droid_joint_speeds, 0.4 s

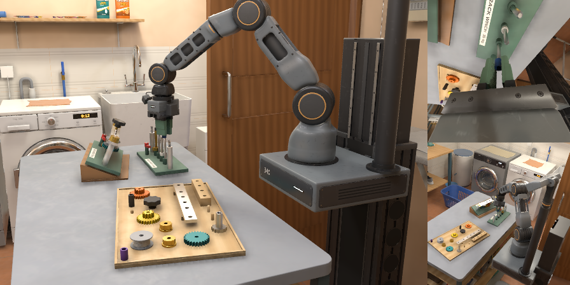R joints 40 30 97 0 52 19, 425 -308 128, 0 0 -100, -86 -50 0, 14. Torso joints 537. Base. Camera 804 1060 439, -36 -90 -24, -93 38 0

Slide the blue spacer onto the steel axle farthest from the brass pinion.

[0.00, 0.07, 0.04, 0.00, -0.10, 0.00, 1.00, 0.000, 0.000, 0.000, 0.000]
